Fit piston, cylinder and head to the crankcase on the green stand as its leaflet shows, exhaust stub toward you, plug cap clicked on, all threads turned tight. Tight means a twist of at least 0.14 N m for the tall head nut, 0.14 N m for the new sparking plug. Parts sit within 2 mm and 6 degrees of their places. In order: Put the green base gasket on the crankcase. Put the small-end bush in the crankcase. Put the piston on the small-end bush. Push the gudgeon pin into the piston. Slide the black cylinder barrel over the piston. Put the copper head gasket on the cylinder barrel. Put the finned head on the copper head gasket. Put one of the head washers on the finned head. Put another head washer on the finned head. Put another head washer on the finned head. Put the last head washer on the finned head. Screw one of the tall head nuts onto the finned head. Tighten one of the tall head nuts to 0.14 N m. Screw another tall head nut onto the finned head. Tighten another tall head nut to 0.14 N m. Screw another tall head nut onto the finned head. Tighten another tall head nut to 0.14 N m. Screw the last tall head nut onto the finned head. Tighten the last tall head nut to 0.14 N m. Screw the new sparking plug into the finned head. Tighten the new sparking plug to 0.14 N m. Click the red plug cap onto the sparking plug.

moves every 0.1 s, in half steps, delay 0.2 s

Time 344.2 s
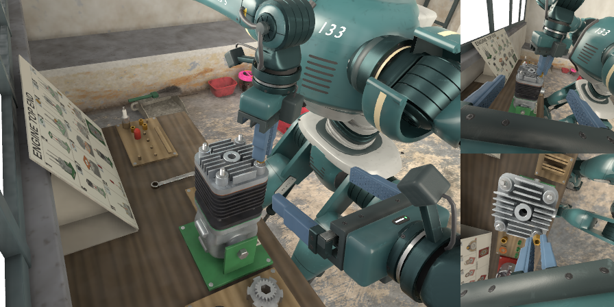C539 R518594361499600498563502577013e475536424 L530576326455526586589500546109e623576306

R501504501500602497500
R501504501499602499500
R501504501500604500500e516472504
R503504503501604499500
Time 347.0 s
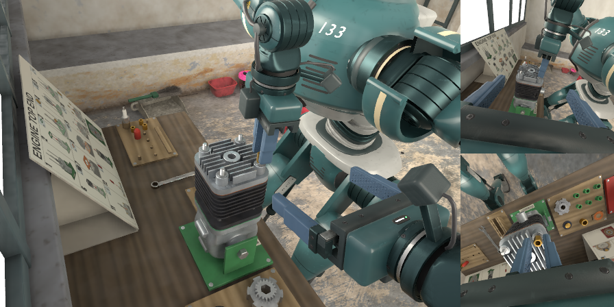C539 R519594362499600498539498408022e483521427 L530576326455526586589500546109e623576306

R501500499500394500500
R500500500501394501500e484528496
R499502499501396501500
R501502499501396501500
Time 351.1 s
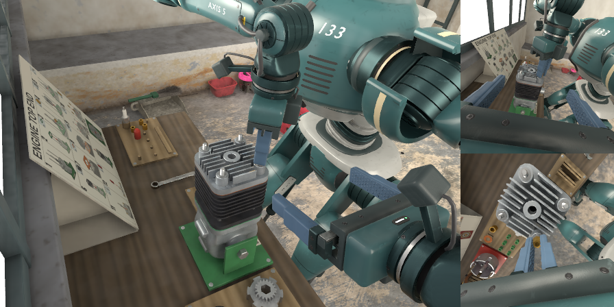C539 R518596361499600498534502594013e474541423 L529576326455526586589500546109e623577306

R501500501497608497500e507474507
R501500501499606499500
R501500501499608499500
R501500501499608499500e514470506
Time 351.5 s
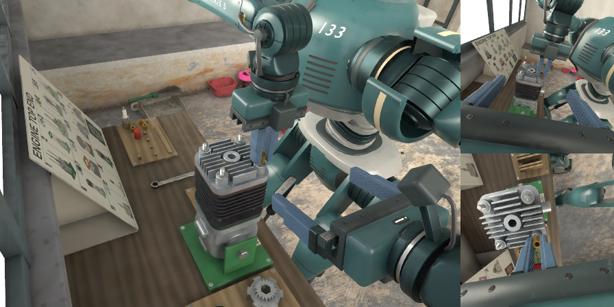C539 R518596361500600498592501539013e475536424 L529576326455526586589500546109e623576306

R501500501499606499500
R501500501499608499500
R501500501499608499500e520466506
R503500503499608499500
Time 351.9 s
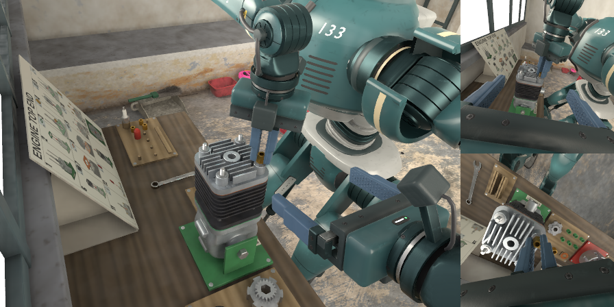C539 R518596361499600498591500459013e478530425 L530576326455526586589500546109e623577306

R503500503499608499500
R503500503499606499500e527466504
R503500503500606497500
R503500503500608497500e531466506
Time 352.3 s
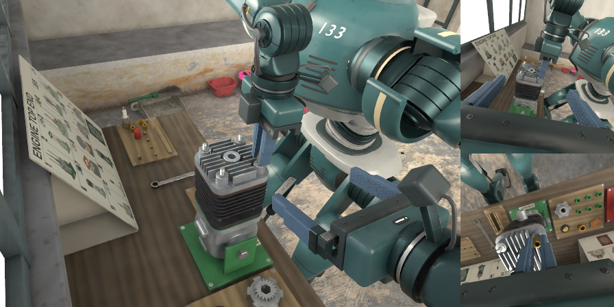C539 R518596361499600498531498405013e482523426 L529576326455526586589500546109e623577306

R503500503499600499500
R503500503500560500500
R503500503500520500500
hold
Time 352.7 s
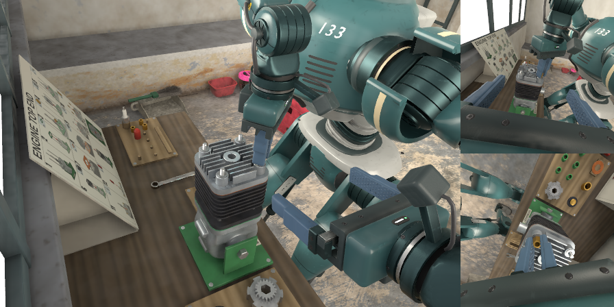C539 R518596361499600498453498412013e489516427 L530576326455526586589500546109e623577306

hold
R503500503500498500510
R503500503500498500509
hold
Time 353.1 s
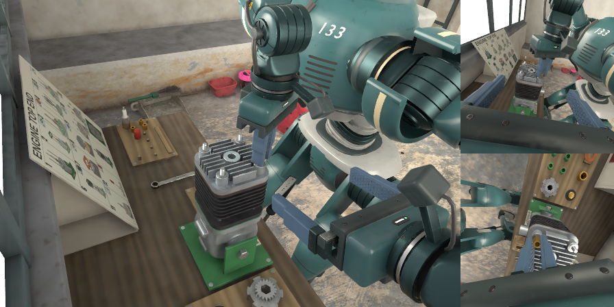C539 R518596361499600498445498416013e490515427 L529576326455526586589500546109e623577306

hold
R499498499500492500500
R500500500500456500500
R500500500500416500500e475524497
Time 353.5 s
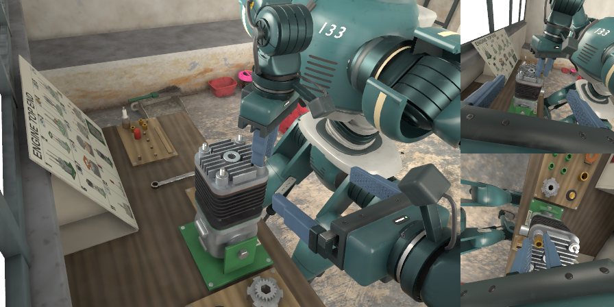C539 R519596362499600498446498416022e490515427 L530576326455526586589500546109e623577306

R500500500501398501500
R499500499501396501500
R499500499500396500500e473532496
R500500500500396500500
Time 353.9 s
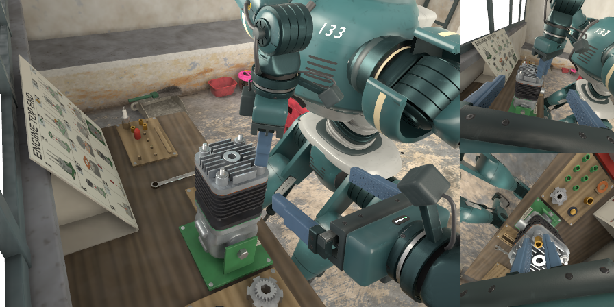C539 R519596362499600498496498400022e485520426 L530576326455526586589500546109e623577306

R500500500501396501500
R500500500501396501500e483528494
R500500500501394501500
R500500500501396501500
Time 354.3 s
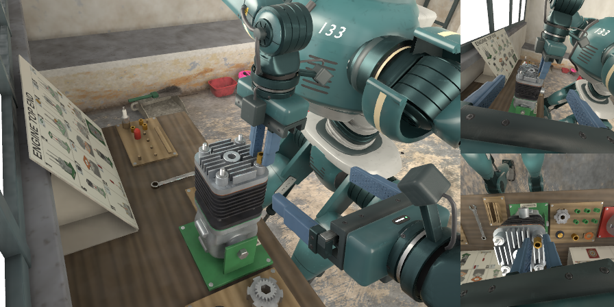C539 R519596362500600498569499428022e479527425 L530576326455526586589500546109e623577306

R499502499500396500500e487526496
R499502499500396500500
R500500500500396503500
R500500500500394503500
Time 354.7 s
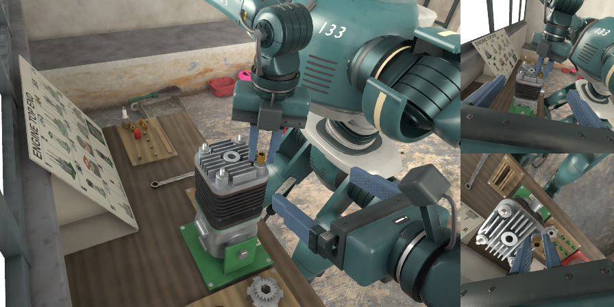C539 R518596361500600498600500500022e476533424 L530576326455526586589500546109e623576306

R500500500501394501500e494522494
R500500500501396501500
R501500499501396501500
R501500501501394501500e496518496
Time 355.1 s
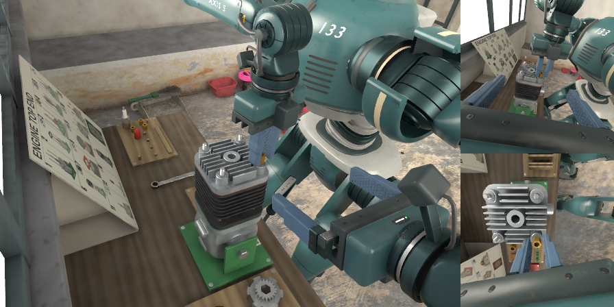C539 R518596362500600498569502572022e474539423 L530576326455526586589500546109e623577306

R500500500501394501500
R500500500501396501500
R500500500500396500500e497516497
R500500500500394500500
